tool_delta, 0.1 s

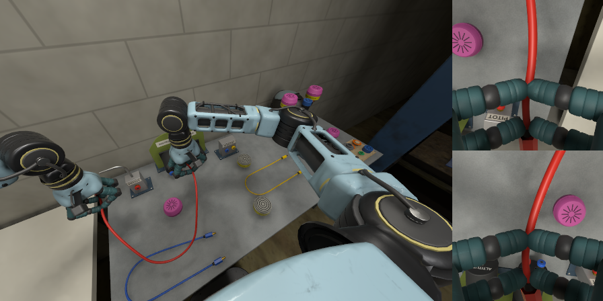R -123 423 306, 0 100 0, -77 0 -64, 0, tips 19 -7 108, 19 7 108, -19 9 109, -19 -8 109. L -351 423 184, 0 100 0, -77 0 -64, 0, tips 19 6 108, 19 -7 108, -19 -9 109, -19 9 109. Base. Camera 669, 0 73 69, 100 0 0

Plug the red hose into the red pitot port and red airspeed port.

R500500500t500510492i500485487m500484486r500516486 L500500500t500490492i500514489m500516486r500484486 B508500512
